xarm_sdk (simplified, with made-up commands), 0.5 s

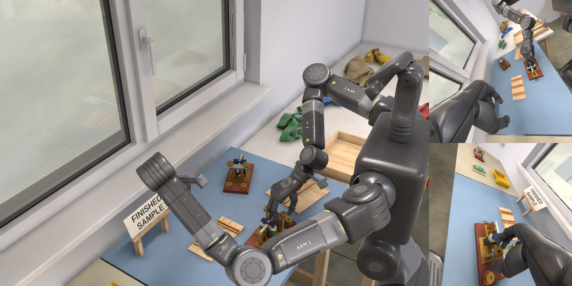R 301 15 98, 1 0 -100, 70 72 0, 30, tips 15 24 124, 24 71 126, 6 67 124, -10 40 66, -21 39 59. L 449 378 344, 0 -1 -100, -26 97 -1, 17, tips 15 -24 124, 15 -69 126, 7 -43 74, -10 -40 66, -21 -40 59. Base. Camera -118 1156 1167, 43 -72 -54, -87 -49 -4
right.set_servo_cartesian([301.5, 15.1, 97.5, 179.8, 0.3, 135.7])
right.set_gripper_position(262)
right.move_thumb(14.8, 24.1, 124.1)
right.move_index(23.6, 70.6, 125.8)
right.move_middle(5.9, 66.8, 123.7)
right.move_ring(-9.6, 39.8, 65.7)
right.move_little(-20.9, 39.3, 59.1)
left.set_servo_cartesian([449.1, 377.5, 344.1, -179.7, 0.0, -165.1])
left.set_gripper_position(147)
left.move_thumb(15.3, -24.3, 124.4)
left.move_index(15.2, -68.7, 125.7)
left.move_middle(6.5, -43.1, 74.1)
left.move_ring(-9.7, -40.1, 65.8)
left.move_little(-21.0, -39.5, 59.0)
base.move(0.0, 0.0, 0.0)

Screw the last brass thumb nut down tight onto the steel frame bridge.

right.set_servo_cartesian([300.1, 15.6, 96.7, 180.1, 0.1, 190.7])
right.set_gripper_position(280)
right.move_thumb(14.9, 24.0, 124.1)
right.move_index(23.7, 70.0, 125.7)
right.move_middle(7.0, 70.6, 125.5)
right.move_ring(-9.6, 39.7, 65.8)
right.move_little(-20.7, 39.3, 59.2)
left.set_servo_cartesian([449.3, 380.1, 343.4, -179.6, 0.0, -165.1])
left.set_gripper_position(150)
left.move_thumb(15.4, -24.1, 124.4)
left.move_index(15.2, -68.4, 125.6)
left.move_middle(6.5, -43.3, 73.5)
left.move_ring(-9.8, -40.3, 65.4)
left.move_little(-20.7, -39.5, 59.1)
base.move(-0.1, -0.1, 0.0)
